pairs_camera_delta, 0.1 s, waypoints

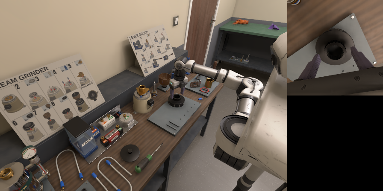R 220 -7 1040, 2 80 60, 87 -31 38, 76. Base. Camera 697, -2 -79 -61

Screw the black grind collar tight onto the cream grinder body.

position x=+0 y=+14 z=+11 rotation rx=+0.0 ry=+0.3 rz=+0.3 | base forward=+0 left=+0 turn_left=+0.0
